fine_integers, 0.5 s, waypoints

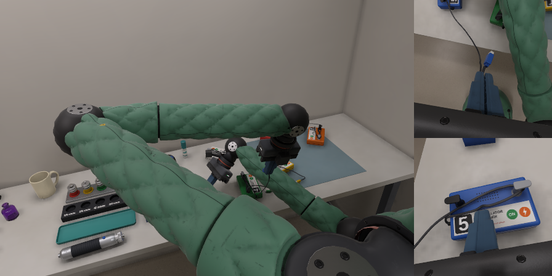R 793 242 43, -13 69 -71, 98 18 0, 0. L 568 81 265, 27 14 -95, -1 -99 -15, 1. Camera -65 406 845, 82 -18 -54, -27 -96 -8
79327,24233,4337,-15736,-18954,-6520,0,56778,8107,26542,-29669,501,-4038,55

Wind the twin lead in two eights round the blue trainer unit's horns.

79213,24284,3470,-15827,-19022,-6359,42,55293,20020,27493,-29458,287,-3904,44
